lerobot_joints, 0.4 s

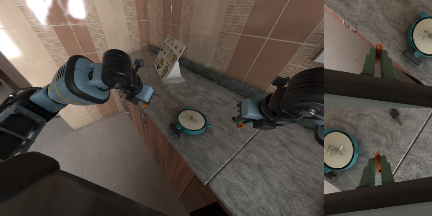R joints 108 44 -68 120 -112 95 67, 518 -175 145, 46 6 -89, 6 -100 -4, 12. L joints 101 47 -60 125 -116 98 56, 510 192 153, 51 -6 -86, -20 -98 -5, 12. Torso joints 413. Base. Head 17 43. Camera 189 24 444, 70 22 -68, 30 -95 0
{"right_j1.pos": 107.7, "right_j2.pos": 44.2, "right_j3.pos": -68.0, "right_j4.pos": 120.0, "right_j5.pos": -112.4, "right_j6.pos": 95.1, "right_j7.pos": 67.3, "right_grip.pos": 11, "left_j1.pos": 101.4, "left_j2.pos": 46.5, "left_j3.pos": -60.0, "left_j4.pos": 124.6, "left_j5.pos": -116.5, "left_j6.pos": 98.0, "left_j7.pos": 55.9, "left_grip.pos": 11, "t1.pos": 413.3, "forward.pos": 0.0, "left.pos": 0.0, "turn_left.pos": 0.0, "pan.pos": 17.3, "tilt.pos": 42.9}

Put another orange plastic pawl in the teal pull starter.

{"right_j1.pos": 108.2, "right_j2.pos": 30.2, "right_j3.pos": -68.8, "right_j4.pos": 104.0, "right_j5.pos": -109.4, "right_j6.pos": 99.9, "right_j7.pos": 78.9, "right_grip.pos": 0, "left_j1.pos": 102.8, "left_j2.pos": 48.4, "left_j3.pos": -61.6, "left_j4.pos": 124.5, "left_j5.pos": -115.7, "left_j6.pos": 96.3, "left_j7.pos": 39.4, "left_grip.pos": 0, "t1.pos": 413.3, "forward.pos": -0.1, "left.pos": 0.0, "turn_left.pos": 0.0, "pan.pos": 17.4, "tilt.pos": 43.0}
